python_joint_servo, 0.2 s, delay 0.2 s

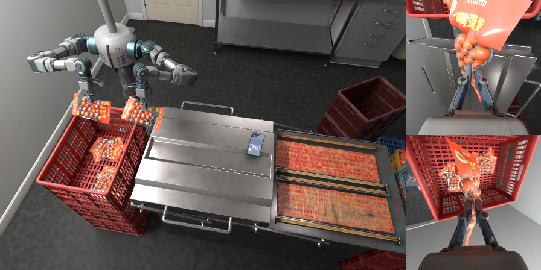R joints 107 17 -80 103 -93 100 -5, 466 7 1152, 35 -1 -94, 94 1 35, 6. L joints 82 62 -48 117 85 -110 138, 456 324 1148, 32 1 -95, -95 2 -32, 6. Torso joints 372. Base. Camera 1338 819 2268, -56 -10 -82, -18 98 0
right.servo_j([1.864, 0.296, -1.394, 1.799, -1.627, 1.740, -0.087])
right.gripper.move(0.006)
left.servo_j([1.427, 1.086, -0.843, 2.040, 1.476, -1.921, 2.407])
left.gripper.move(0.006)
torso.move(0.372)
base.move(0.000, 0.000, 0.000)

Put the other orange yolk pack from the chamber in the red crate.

right.servo_j([1.823, 0.215, -1.453, 1.521, -1.750, 1.640, -0.284])
right.gripper.move(0.005)
left.servo_j([1.427, 1.088, -0.841, 2.042, 1.478, -1.920, 2.408])
left.gripper.move(0.005)
